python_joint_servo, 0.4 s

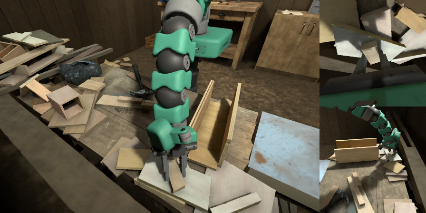R joints -40 25 15 11 8 13 -44, 749 300 69, 30 26 -92, -73 68 -4, 34. Torso joints 338. Camera 956 396 478, -65 -44 -62, -55 83 -2
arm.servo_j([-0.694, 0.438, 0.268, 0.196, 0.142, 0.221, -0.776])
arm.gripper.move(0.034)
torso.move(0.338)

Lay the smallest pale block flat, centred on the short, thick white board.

arm.servo_j([-0.695, 0.438, 0.268, 0.197, 0.141, 0.219, -0.772])
arm.gripper.move(0.000)
